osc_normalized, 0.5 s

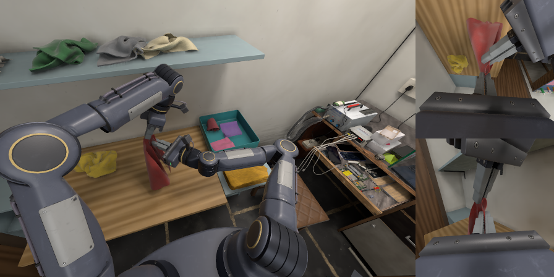R 480 62 1127, 66 75 2, 75 -66 4, 3. L 485 80 1170, -1 50 -87, -100 -1 0, 2. Base. Camera 50 -23 1571, 65 -19 -73, -28 -96 0

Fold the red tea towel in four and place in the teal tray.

[0.001, -0.002, 0.003, 0.000, 0.000, 0.000, 0.78, 0.000, 0.000, 0.000, 0.000, 0.000, 0.000, 0.96, 0.000, 0.000, 0.000]
